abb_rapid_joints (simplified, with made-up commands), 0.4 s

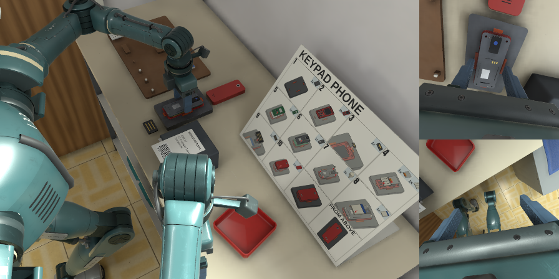R joints 94 45 -63 114 -74 115 -106, 374 -182 220, 0 0 -100, 0 -100 0, 110. L joints 73 63 -72 108 84 -94 60, 432 305 41, 0 -1 -100, 29 -96 1, 54. Torso joints 254. Base. Camera 348 -430 841, 13 58 -80, 98 -21 0
T_ROB_R: MoveAbsJ [94.1,44.9,-63.4,114.5,-74.0,115.2,-106.2], v10, fine, tool0;
T_ROB_R: g_MoveTo 110.0;
T_ROB_L: MoveAbsJ [72.8,63.3,-72.5,108.2,83.6,-94.1,60.2], v10, fine, tool0;
T_ROB_L: g_MoveTo 54.5;
Set_torso [254.4];
Set_base [0.0,0.0,0.0];

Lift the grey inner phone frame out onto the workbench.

T_ROB_L: MoveAbsJ [72.2,63.3,-72.7,108.2,83.1,-93.4,60.1], v20, fine, tool0;
